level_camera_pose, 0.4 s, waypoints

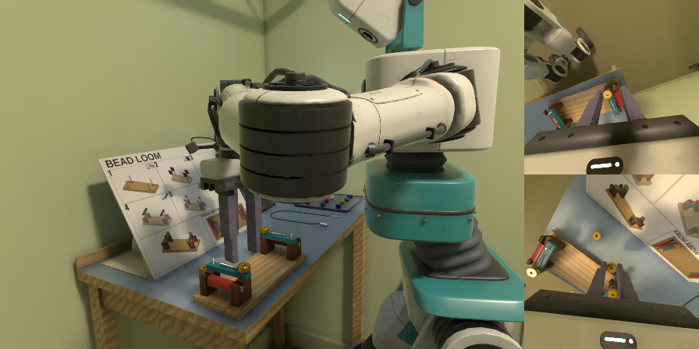R -79 269 772, 0 100 0, 3 0 100, 24. L -42 238 563, 0 100 1, -70 0 -72, 43. Base. Camera 358, -1 18 98, 100 4 0
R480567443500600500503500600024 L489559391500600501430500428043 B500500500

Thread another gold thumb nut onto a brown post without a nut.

R487561442500600500433500575000 L490559391
